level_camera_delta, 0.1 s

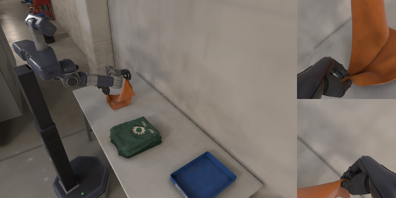R -200 924 1601, 27 93 25, 68 -37 63, 0, tips 15 41 125, 22 52 126, 2 49 125, -13 47 122, -28 49 109. L -442 1173 1705, 3 100 2, -81 4 -59, 0, tips 18 -47 121, 19 -62 126, 4 -57 125, -13 -52 121, -27 -54 109. Base. Camera 1231, 0 59 81, 100 1 0

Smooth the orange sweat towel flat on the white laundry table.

R511526499500500500500t505536480i497477489m503490495r500500500l500500500 L500500500t501476487i500523491m501508497r500500500l500500500 B500500500
